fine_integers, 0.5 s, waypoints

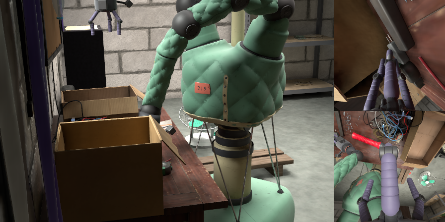R 288 -402 417, 0 0 -100, 0 -100 0, 102. L 527 -65 40, 77 45 -46, -38 -25 -89, 21. Camera 1621 764 639, -79 -54 -29, -55 83 -2
28850,-40234,41715,-31392,-6,28,10195,52667,-6517,4043,-18412,10305,-6539,2098

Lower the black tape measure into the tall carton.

28884,-40239,41708,-31406,-8,14,10197,46705,-2331,3386,-19343,8178,-4992,2161
